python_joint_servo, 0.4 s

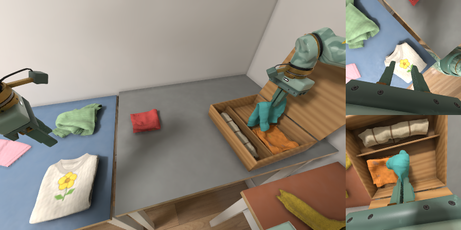R joints 127 75 -120 89 -117 104 -115, 471 -510 153, -1 -1 -100, 100 6 -1, 4. L joints 115 59 -94 116 132 -105 31, 463 248 204, 8 -8 -99, -86 -50 -3, 40. Torso joints 267. Base. Head -14 46. Camera 174 -20 503, 68 -17 -72, -25 -97 0
right.servo_j([2.221, 1.316, -2.095, 1.552, -2.035, 1.822, -2.004])
right.gripper.move(0.004)
left.servo_j([2.000, 1.023, -1.647, 2.029, 2.299, -1.839, 0.541])
left.gripper.move(0.040)
torso.move(0.267)
base.move(0.000, 0.000, 0.000)
head.move(-0.251, 0.798)

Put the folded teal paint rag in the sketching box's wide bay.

right.servo_j([2.152, 1.247, -2.110, 1.472, -1.961, 1.716, -1.977])
right.gripper.move(0.006)
left.servo_j([1.996, 1.023, -1.648, 2.028, 2.296, -1.837, 0.539])
torso.move(0.268)
head.move(-0.248, 0.799)
